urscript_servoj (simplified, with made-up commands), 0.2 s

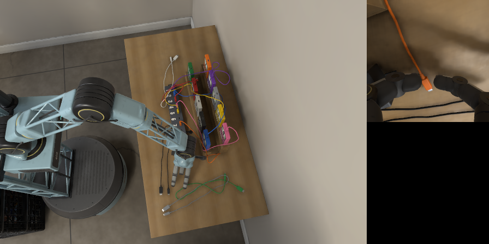R joints -1 51 -9 95 8 37 92, 752 -77 22, -5 -4 -100, -24 -97 5, 17, tips 0 -21 158, 30 124 157, 0 19 160, -30 125 157. Torso joints 513. Base. Camera 737 -374 1420, 2 35 -94, 100 -6 0
servoj([-0.0242, 0.8913, -0.1656, 1.6618, 0.1434, 0.6436, 1.6126])
rq_move(227)
set_thumb([0.000, -0.021, 0.158])
set_index([0.030, 0.124, 0.157])
set_middle([0.000, 0.019, 0.160])
set_ring([-0.030, 0.125, 0.157])
set_torso([0.513])
set_base([0.000, 0.000, 0.0000])

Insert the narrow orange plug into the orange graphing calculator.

servoj([-0.0229, 0.9106, -0.1637, 1.6582, 0.1469, 0.6254, 1.6103])
set_thumb([0.000, -0.022, 0.158])
set_index([0.030, 0.125, 0.157])
set_middle([0.000, 0.019, 0.161])
set_base([0.000, 0.000, 0.0004])
